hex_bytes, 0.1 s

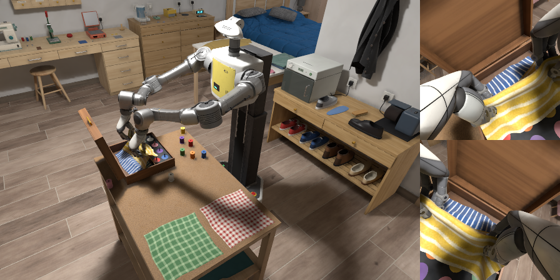R -418 933 1281, 41 90 15, -75 42 -50, 0, tips 18 49 132, 26 61 136, 6 60 134, -11 61 130. L -334 932 1154, 29 90 32, 76 -42 50, 0, tips 18 -47 132, 24 -61 136, 6 -61 135, -11 -56 131. Base. Camera 1054, 1 59 81, 100 -2 0

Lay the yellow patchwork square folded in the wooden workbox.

7F78718328487FF804FF58008267E48037E37F08007F17F38008008007FB7868307BC8057FBFFF800800800800800800800800800800800800800800800
